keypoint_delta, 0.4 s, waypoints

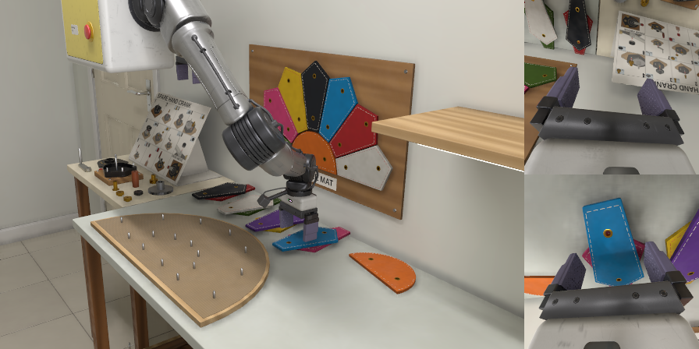R 95 591 1352, 0 100 0, -54 0 84, 94. L -240 262 1855, 0 100 0, -59 0 81, 94. Base. Camera 639, 0 31 95, 100 0 0

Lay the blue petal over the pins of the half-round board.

R501526501501501501499500500 L500500500
